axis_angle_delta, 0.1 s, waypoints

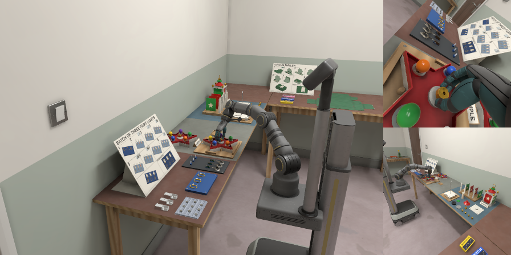R 478 -253 840, 0 0 -100, 46 89 0, 21, tips 13 22 105, 20 56 106, 6 56 106. Base. Camera 17 1524 1640, 32 -87 -37, -94 -34 -1

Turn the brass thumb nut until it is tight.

position: -0.1 0.0 -0.1; rotation: 0.02 0.05 1.00 5.3; gripper: 0.6; thumb: 0.1 0.4 -0.1; index: 0.0 -0.1 0.0; middle: 0.0 -0.1 0.0
base: 0.0 0.0 0.0
